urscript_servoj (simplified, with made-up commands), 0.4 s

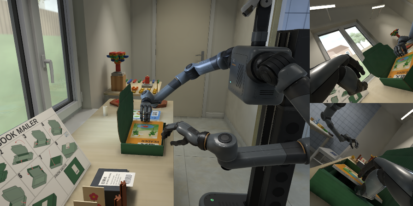R joints 53 52 -89 56 -2 68 54, 570 -147 778, -1 59 -81, 0 81 59, 23, tips 17 26 124, 25 65 124, 6 66 124, -14 66 121. L joints -36 39 1 117 -37 28 69, 441 268 868, 65 -40 -64, -54 34 -77, 20, tips 17 -29 123, 25 -65 125, 6 -65 124, -14 -65 121. Torso joints 597. Base. Camera 467 1025 1242, 5 -96 -29, -100 -6 1
right: servoj([0.9166, 0.8989, -1.5450, 0.9859, -0.0281, 1.1939, 0.9483])
right: rq_move(193)
right: set_thumb([0.017, 0.026, 0.124])
right: set_index([0.025, 0.065, 0.124])
right: set_middle([0.006, 0.066, 0.124])
right: set_ring([-0.014, 0.066, 0.121])
left: servoj([-0.6270, 0.6759, 0.0179, 2.0458, -0.6491, 0.4824, 1.2012])
left: rq_move(202)
left: set_thumb([0.017, -0.029, 0.123])
left: set_index([0.025, -0.065, 0.125])
left: set_middle([0.006, -0.065, 0.124])
left: set_ring([-0.014, -0.065, 0.121])
set_torso([0.597])
set_base([0.000, 0.000, 0.0000])

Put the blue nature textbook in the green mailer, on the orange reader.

right: servoj([0.9446, 1.0190, -1.5200, 1.0864, -0.0437, 1.2162, 1.0000])
right: rq_move(197)
right: set_thumb([0.017, 0.028, 0.123])
right: set_index([0.025, 0.066, 0.124])
right: set_middle([0.006, 0.066, 0.125])
right: set_ring([-0.015, 0.066, 0.121])
left: servoj([-0.6279, 0.6759, 0.0182, 2.0469, -0.6494, 0.4821, 1.2012])
left: rq_move(201)
set_base([0.000, 0.000, -0.0002])
